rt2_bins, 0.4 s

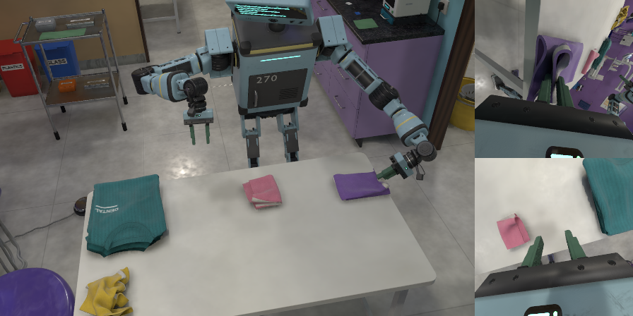R 437 -385 1070, 37 -4 -93, -11 -99 0, 44. L 554 331 836, -4 -83 -56, -1 -56 83, 12. Base. Camera 1839 -432 2172, -75 10 -65, 17 98 -5

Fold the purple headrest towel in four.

0 128 128 128 128 128 128 154 128 128 128 129 128 128 199 128 128 128
